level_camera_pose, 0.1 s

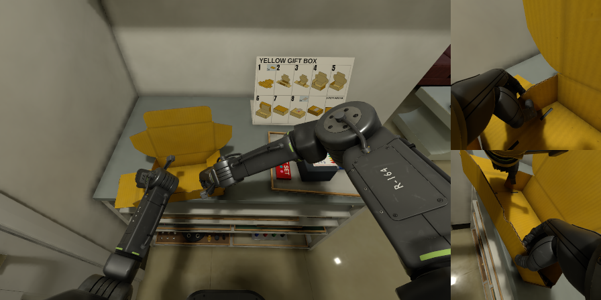R -59 643 340, 0 99 -14, -59 11 80, 18, tips 14 27 104, 17 56 106, 3 59 105, -10 60 102, -31 101 74. L -274 660 405, -1 89 46, 98 9 -16, 0, tips 18 -30 91, 16 -42 91, 6 -38 53, -9 -36 47, -18 -35 42. Base. Camera 1456, 0 78 63, 100 0 0
R485661335500599486441511580018t500500500i500500500m500500500r500500500l500500500 L431665351499589546598509484000t500500500i500500500m500500500r500500500l500500500 B500500500

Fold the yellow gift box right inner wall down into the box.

R485662335500599486441511580016t500501500m500499500 Lt502484490i503515488m500501500r500501500l501501501
